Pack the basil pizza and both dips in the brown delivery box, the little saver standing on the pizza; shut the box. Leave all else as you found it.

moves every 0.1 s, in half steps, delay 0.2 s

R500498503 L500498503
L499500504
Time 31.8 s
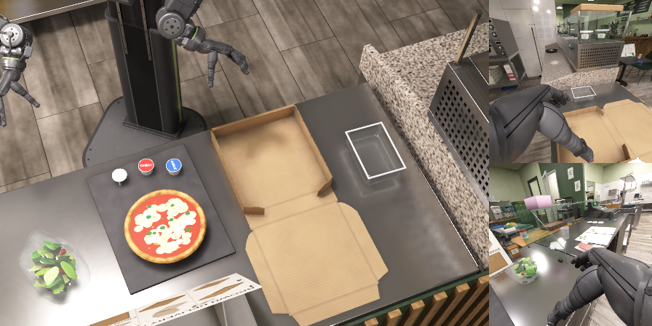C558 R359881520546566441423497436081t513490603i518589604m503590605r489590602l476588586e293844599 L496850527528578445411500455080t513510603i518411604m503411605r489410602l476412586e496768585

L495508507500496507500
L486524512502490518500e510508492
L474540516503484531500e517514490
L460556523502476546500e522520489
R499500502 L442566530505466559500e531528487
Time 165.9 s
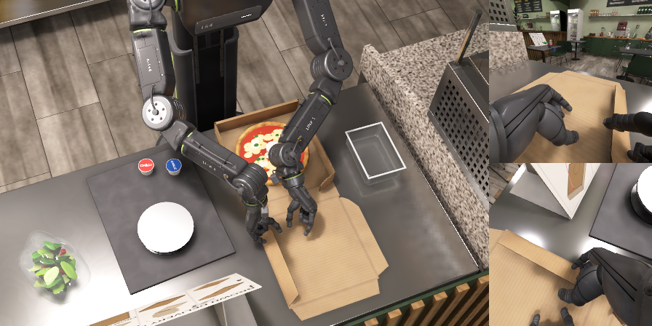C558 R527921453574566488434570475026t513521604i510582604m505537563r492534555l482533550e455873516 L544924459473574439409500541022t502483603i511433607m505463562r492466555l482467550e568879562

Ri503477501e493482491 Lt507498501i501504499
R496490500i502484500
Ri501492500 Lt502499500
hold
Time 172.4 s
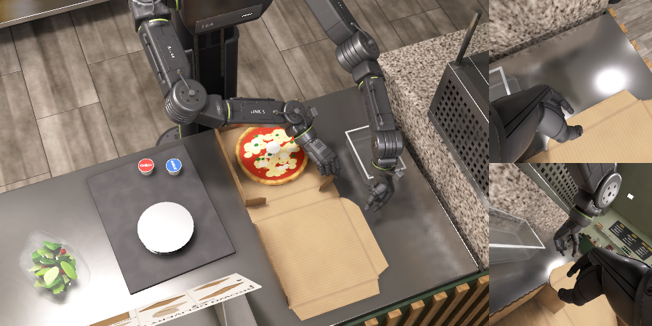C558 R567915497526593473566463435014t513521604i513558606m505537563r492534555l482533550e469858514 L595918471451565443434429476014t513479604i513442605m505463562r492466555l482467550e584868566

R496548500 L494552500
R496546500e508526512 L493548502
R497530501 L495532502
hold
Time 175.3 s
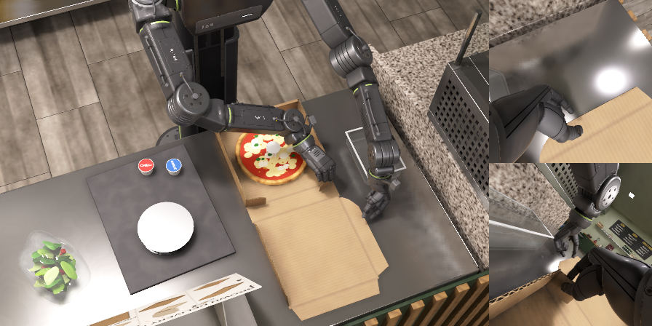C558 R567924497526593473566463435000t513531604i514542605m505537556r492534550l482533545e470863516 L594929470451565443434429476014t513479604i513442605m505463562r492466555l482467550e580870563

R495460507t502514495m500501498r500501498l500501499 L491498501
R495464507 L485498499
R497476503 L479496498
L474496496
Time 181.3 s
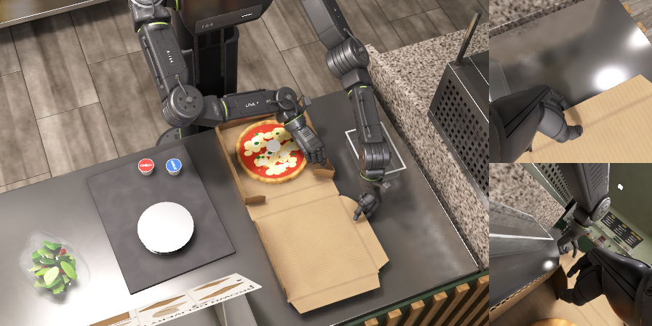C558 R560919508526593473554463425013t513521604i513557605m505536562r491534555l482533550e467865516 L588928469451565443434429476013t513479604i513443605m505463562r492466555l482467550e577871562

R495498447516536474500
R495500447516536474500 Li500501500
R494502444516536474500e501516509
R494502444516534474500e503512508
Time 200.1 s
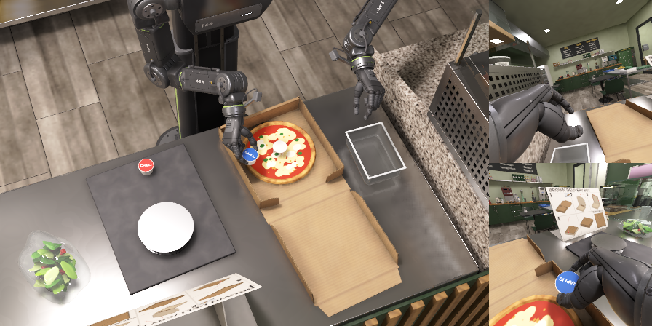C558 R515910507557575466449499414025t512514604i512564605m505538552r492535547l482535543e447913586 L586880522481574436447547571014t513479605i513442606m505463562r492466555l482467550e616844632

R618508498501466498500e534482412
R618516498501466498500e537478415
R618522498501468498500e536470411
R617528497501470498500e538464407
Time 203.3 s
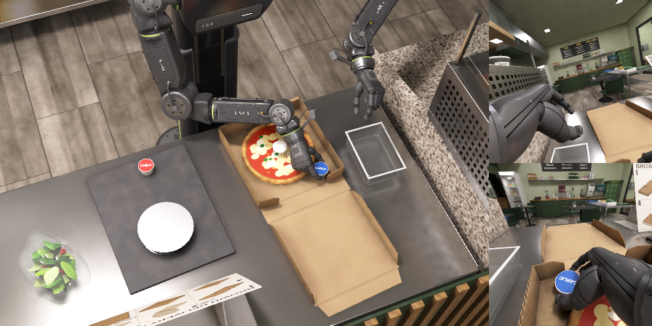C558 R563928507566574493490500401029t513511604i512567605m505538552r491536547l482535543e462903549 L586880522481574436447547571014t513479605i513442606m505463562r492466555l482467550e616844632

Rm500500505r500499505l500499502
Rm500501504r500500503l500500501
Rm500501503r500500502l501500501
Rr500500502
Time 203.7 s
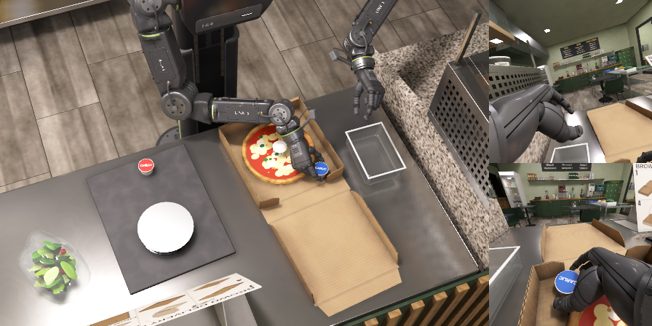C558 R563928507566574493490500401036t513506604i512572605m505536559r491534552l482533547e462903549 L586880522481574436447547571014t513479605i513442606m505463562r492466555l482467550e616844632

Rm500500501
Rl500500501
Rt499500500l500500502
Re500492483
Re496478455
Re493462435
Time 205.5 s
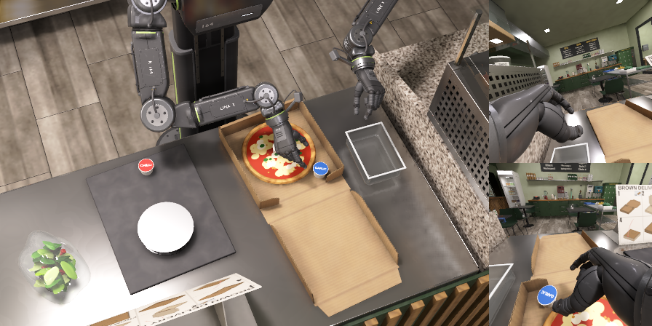C558 R548909508564576492489499401041t512503604i512575605m505537562r491534555l482533550e447885523 L586880522481574436447547571014t513479605i513442606m505463562r492466555l482467550e616845632

R370500499504502512500e400430481
R371500502504502512500e393452500
R371500502503502514500e387466515
R371500502503502514500e383468526
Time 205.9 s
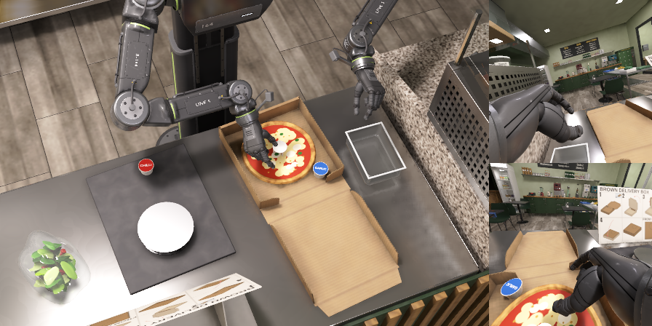C558 R525910507559580492487499401041t512503604i512575605m505537562r491534555l482533550e431865513 L586880522481574436447547571014t513479605i513442606m505463562r492466555l482467550e616844632

R371500502502502511500e383464537
R371500502502502511500e383462548
R371500502502502511500e384458558
R371500500502502511500e384462574
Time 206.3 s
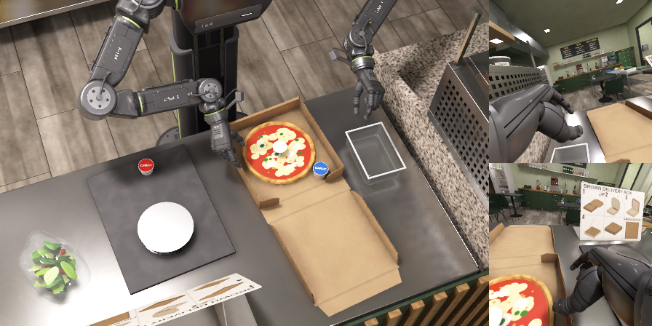C558 R502910507553584492486500401041t512503604i512575605m505537562r491534555l482533550e411859516 L585880522481574436447547571014t513479605i513442606m505463562r492466555l482467550e616844632

R373502501502502511500e389458582
R373502501502502511500
R371506500502502511500
R371508500501502509500
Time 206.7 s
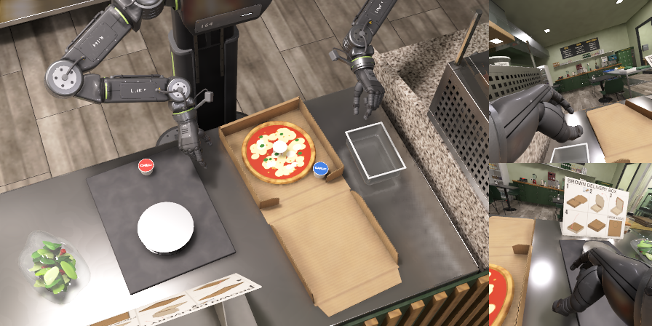C558 R479910507547588492484500401041t512503604i512575605m505537562r491534555l482533550e390852529 L585880522481574436447547571014t513479605i513442606m505463562r492466555l482467550e616844632

R373508503501502509500
R374506505501502509500
R374508505501502509500
R377510502501502509500
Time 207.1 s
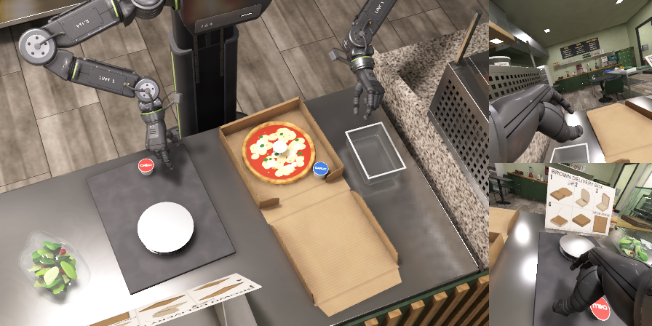C558 R457912507542591493483500401041t512503604i512575605m505537562r491534555l482533550e374843548 L585880522481574436447547571014t513479605i513442606m505463562r492466555l482467550e616844632

R408508501
R451502500500500504500
hold
R497500501
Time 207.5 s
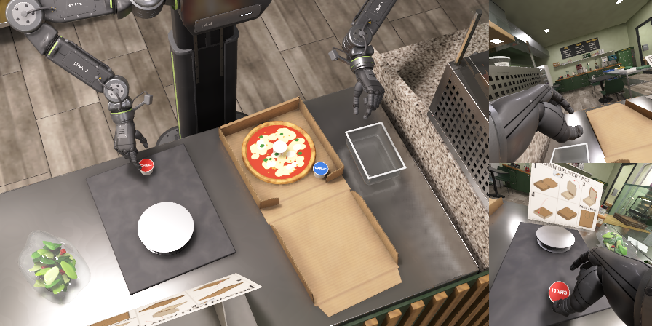C558 R436913508537592493482500402041t512503604i512575605m505537562r491534555l482533550e367834565 L585879522481574436447547571014t513479605i513442606m505463562r492466555l482467550e616845632

hold
hold
R506514502
R512532502
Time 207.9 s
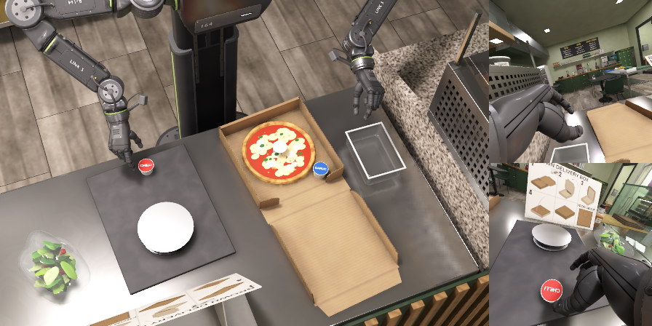C558 R434913507536593493483500402041t512503604i512575605m505537562r491534555l482533550e367833566 L585880522481574436447547571014t513479605i513442606m505463562r492466555l482467550e616845632

R515546499
R518548498
R515544499
R515536501
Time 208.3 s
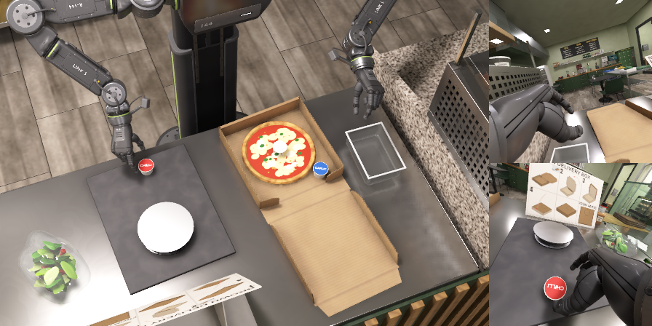C558 R435918507536593493482500402041t512503604i512575605m505537562r491534555l482533550e368835562 L585880522481574436447547571014t513479605i513442606m505463562r492466555l482467550e616845632

R508522501
R506510502
hold
hold
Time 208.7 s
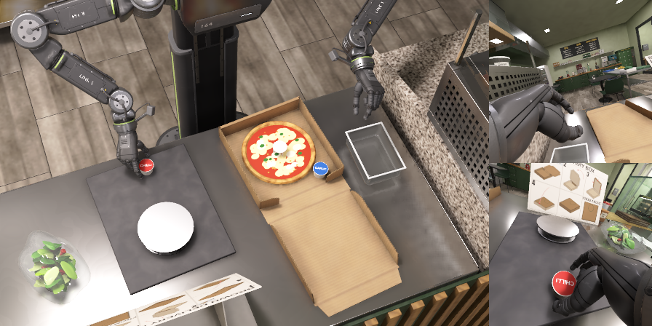C558 R438925507536593493483500402041t512503604i512575605m505537562r491534555l482533550e370840556 L585880522481574436447547571014t513479605i513442606m505463562r492466555l482467550e616845632

R499498502
Rt500503500i500499500
Rt500508500i500493500
Rt500513500i500489500
Rt500512500i500489500
Rt500501500i500499500
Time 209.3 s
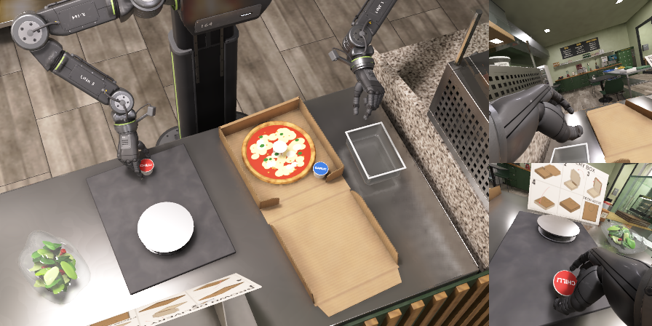C558 R438925507536593493482500402034t512507604i512572605m505537562r491534555l482533550e370840555 L585880522481574436447547571014t513479605i513442606m505463562r492466555l482467550e616845632

Rt501504500i501495500m500500499r500500499l500500499
Rt501509499i501490499m500500497r500500497l501500498
Rt501511498i501488498
Rt501513498i501487498m500500497l501500498
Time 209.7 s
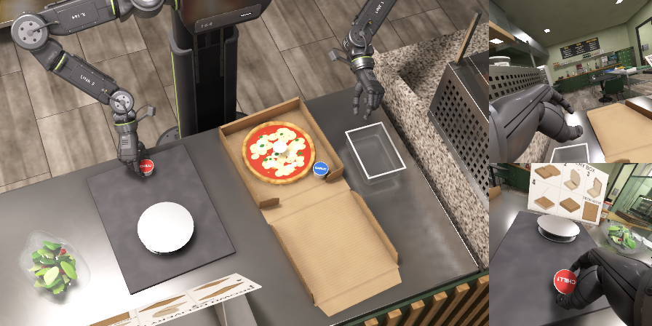C558 R438925507536593493482500402026t512513604i513566606m505537562r491534555l482533550e370840555 L585880522481574436447547571014t513479605i513442606m505463562r492466555l482467550e616845632

Rt500513498m500500497r500500498l501500498
Rr500500498
Rt501513498m500500497r500500498l500500498
Rr500500498l500500498
hold
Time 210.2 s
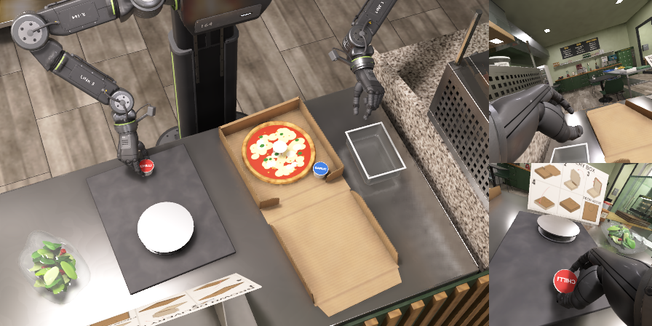C558 R438925507536593493482500402024t512514604i513564605m505537557r492534551l483533547e370840555 L585880522481574436447547571014t513479605i513442606m505463562r492466555l482467550e616845632

Rm500500498r500501498l500501498
hold
hold
R501500503m500501499r500501498l500501499
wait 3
R527466497500506500500
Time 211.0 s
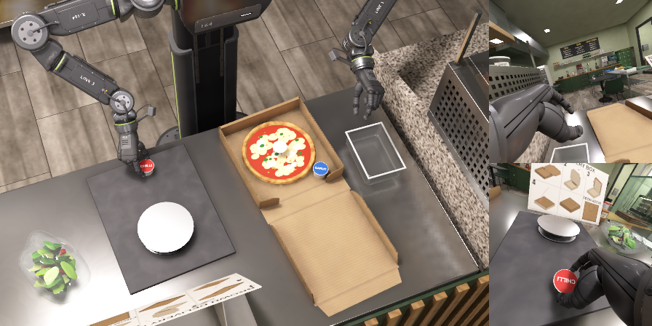C558 R438925507536593493482500402024t512514604i513565605m505538553r492535547l482534543e370840555 L585880522481574436447547571014t513479605i513442606m505463562r492466555l482467550e616845632

R557434492500510500500
R583422489500514500500
R599432487500516500500
R611456485500516500500e568540389
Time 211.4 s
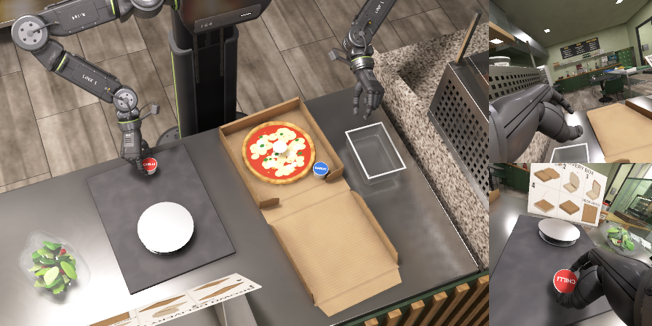C558 R442920506536593492479499402025t512514604i513565605m505538553r492536547l482535543e371840554 L585879522481574436447547571014t513479605i513442606m505463562r492466555l482467550e616845632

R615474484500516500500e590542376
R606488487500514500500e601528382
R593494491501512498500e611480384
R578496491498510499500e630428385
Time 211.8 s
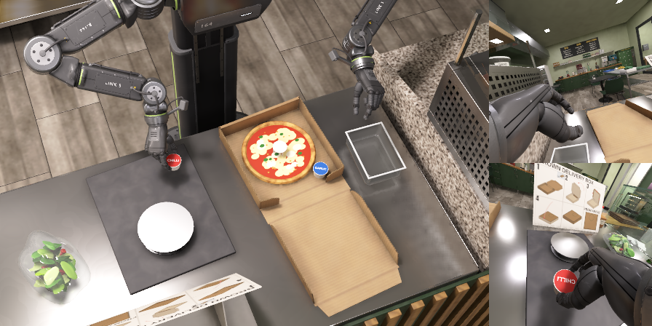C558 R461912503535593489470500405025t512514604i513565605m505538553r492536547l482535543e381847537 L585880522481574436447547571014t513479605i513442606m505463562r492466555l482467550e616845632

R578492487497512501500e655394390 Le501498498
R589492480499516504500e681392407
R607492479499518502500e691414432
R617492478499518502500e681442458
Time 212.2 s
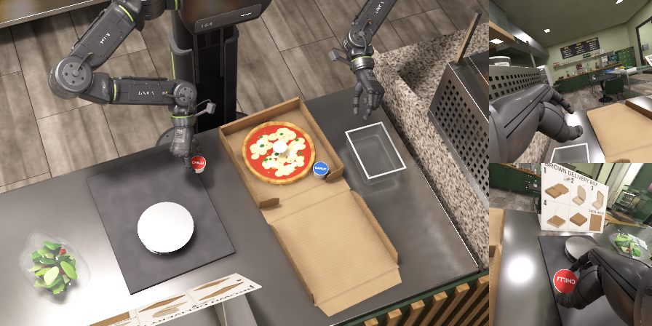C558 R477911501535592486463500407025t512514604i513565605m505538553r492536547l482535543e403839516 L585880522481574436447547570014t513479605i513442606m505463562r492466555l482467550e616844632

R622496482500518500500e662472479
R622502484500516500500e650492493
R622510484500516500500e634510502
R620520484500514500500e627526510
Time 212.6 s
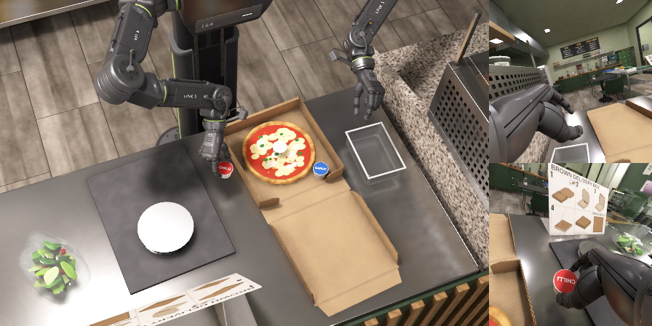C558 R497910496532593482453499412025t512514604i513565605m505538553r492536547l482535543e436827507 L586880522481574436447547571014t513479605i513442606m505463562r492466555l482467550e616844632

R618530483501514498500e616544516 Le500506500
R616536482501512498500e607550524
R593532486499510497500
R554516493
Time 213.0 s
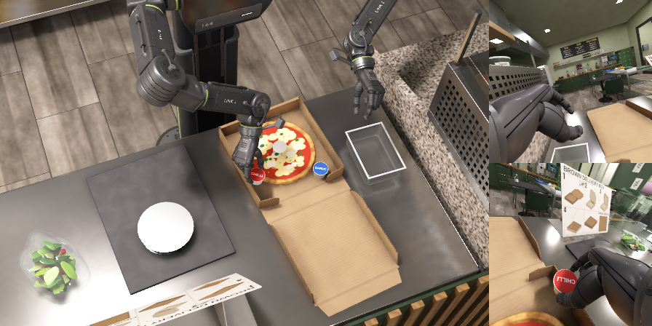C558 R519913493530593479445499417025t512514604i513565605m505538553r492536547l482535543e459830508 L586880522481574436447547570014t513479605i513442606m505463562r492466555l482467550e616844632

hold
hold
hold
R496500500
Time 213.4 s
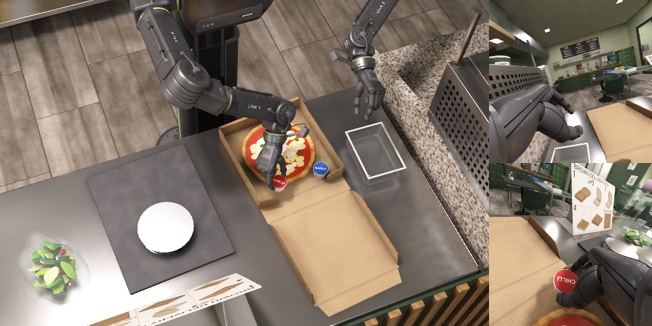C558 R531917491529593477441499420025t512514604i513565605m505538553r492536547l482535543e470836511 L586880522481574436447547571014t513479605i513442606m505463562r492466555l482467550e616845632

hold
hold
R496500500
hold
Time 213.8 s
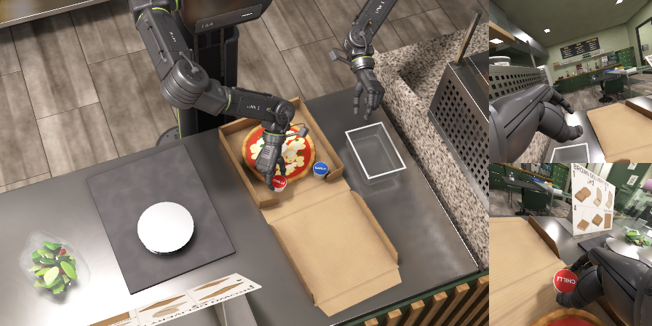C558 R531918491530593477441499419025t512514604i513565605m505538553r492536547l482535543e470837511 L585880522481574436447547571014t513479605i513442606m505463562r492466555l482467550e616845632

hold
hold
hold
R497518501
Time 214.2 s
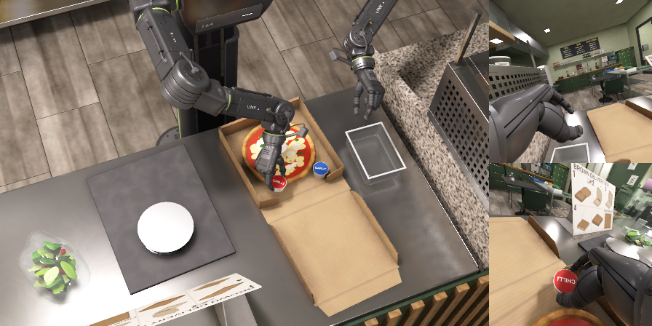C558 R531918491530593477441499419025t512514604i513565605m505538553r492536547l482535543e470837511 L586880522481574436447547571014t513479605i513442606m505463562r492466555l482467550e616845632

R496536500
R496544500
R496538500
R497530503
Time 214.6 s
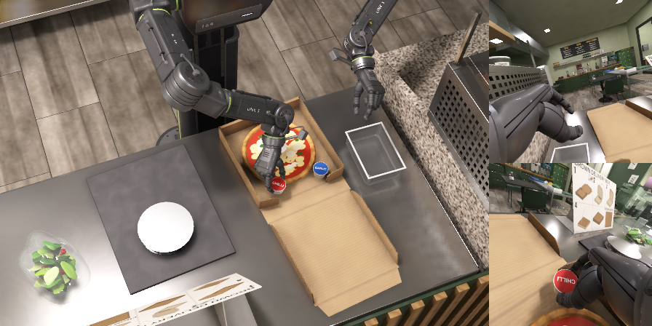C558 R531922491530593477441499419025t512514604i513565605m505538553r492536547l482535543e470839511 L586880522481574436447547571014t513479605i513442606m505463562r492466555l482467550e616845632

R497522503
R497514501
R497506501
hold
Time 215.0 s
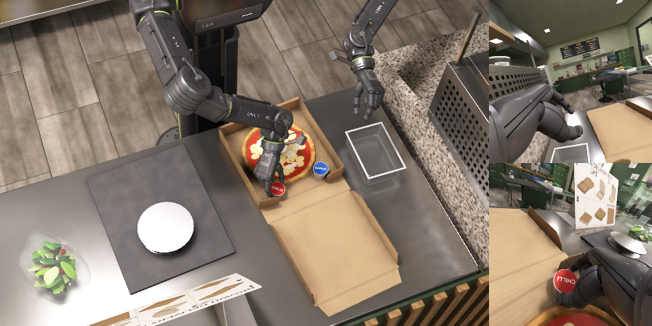C558 R531927491530593477441499419025t512514604i513565605m505538553r492536547l482535543e471844512 L586880522481574436447547571014t513479605i513442606m505463562r492466555l482467550e616845632

hold
R498500499
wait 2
R497500501
Rt500511498i501489498r500501500
Rt500504500i501495500
Rt500499500i500501500r500499500
Rt500499500i500501500r500499500
Rt500498500i500502500
Rt500498500i500502500
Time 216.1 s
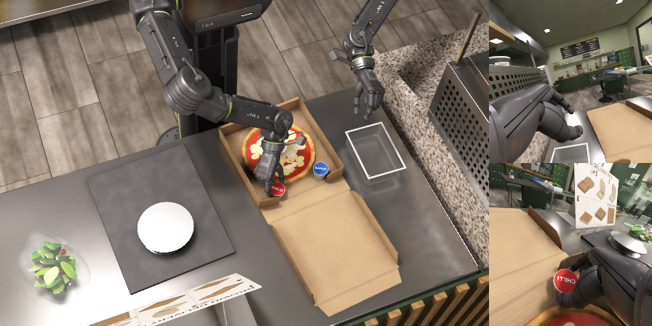C558 R531927491530593477441499419026t513513604i513566606m505538553r492536547l482535543e471844512 L586880522481574436447547571014t513479605i513442606m505463562r492466555l482467550e616845632

Rt500496500i500504500
Rm500499503r500500501l500500501
Rm500499504r500500503l500500502
R497498501t500497500
Rm500500502
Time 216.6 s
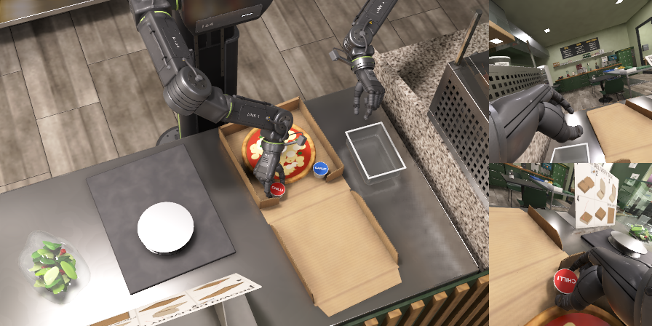C558 R531928491530593477441499419031t513511604i513570606m505537555r492535548l482535543e471844512 L586880522481574436447547571014t513479605i513442606m505463562r492466555l482467550e616845632

Rt500497500r500499501l500500501
hold
Rt499497500
Rl500499501
hold
hold
Rl501500500
hold
R497498503
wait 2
R495482502t498498500
R492464503
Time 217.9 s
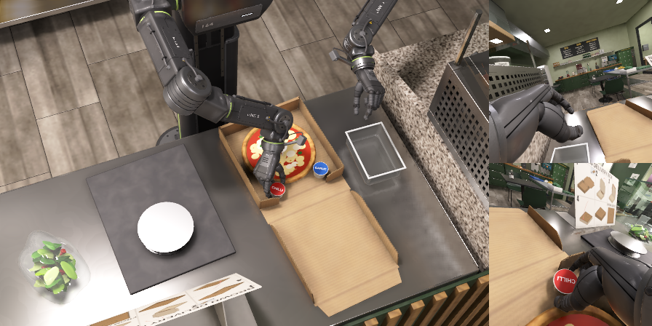C558 R531927491530593477441499419033t513508604i513570606m505537557r492534551l482534546e471844512 L586880522481574436447547571014t513479605i513442606m505463562r492466555l482467550e616845632

R492444505t499500500m500500501r500500501l500499501
R492434505t501501500m500500503r500500502l500500501e491446495 Le501500498
R490420505m500500504r500499502l500500501e494430498
R489418506t501501500r500499502l500500501e493418502
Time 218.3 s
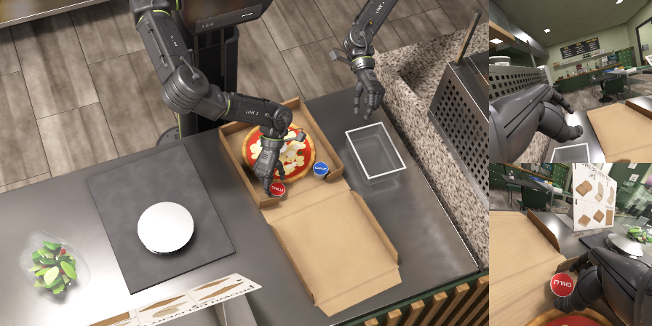C558 R530922491530593477441499419034t512507604i513570606m505537558r492534551l482534546e469841511 L586880522481574436447547571014t513479605i513442606m505463562r492466555l482467550e616845632

R492440505m500500502r500500502l500500501
R494468504t500501500r500500502l500500501
R497490501l500500501
Rr500500501l500500501
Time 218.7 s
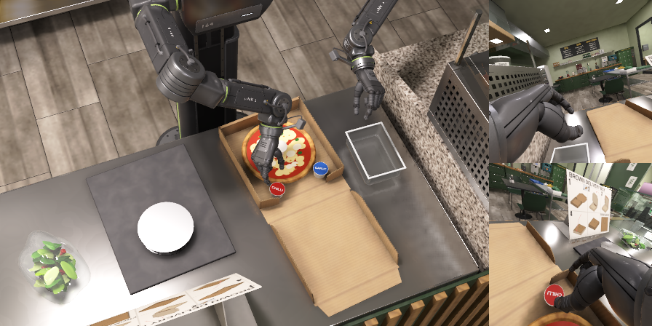C558 R529909492530593477441499419033t512508604i513570606m505537561r492533553l482533548e468828511 L586880522481574436447547571014t513479605i513442606m505463562r492466555l482467550e616844632

Rl500499502
R499498502500498500500t500503500i500498500 L498500499499498502500
R503498503494486504500t500508500i500492500r500500501 L499506485498492506500
R509498504489472506500t500512500i500488500 L504516467498484512500
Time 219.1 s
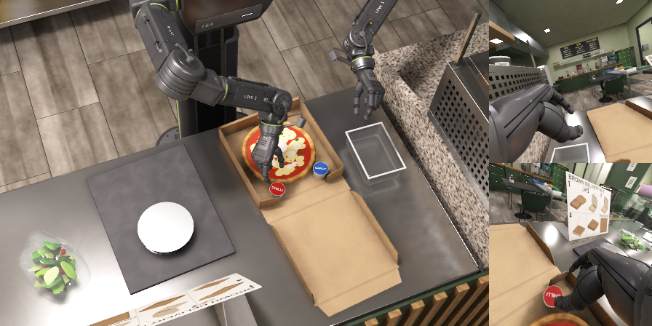C558 R529908492530593477441499419033t513508604i513570606m505537562r492533555l482533549e468827511 L586880522481574436447547571014t513479605i513442606m505463562r492466555l482467550e616845632

R514500503484464509500t500511500i500488500 L505522453497480518500
R515500501482460508500t500510500i500488500e512486507 L507524449497478520500
R514500503482458508500t500509500i500494500e507496503 L505524448497476518500
R514498503481458510500t500503500i500495500e493510495 L506524451495476518500
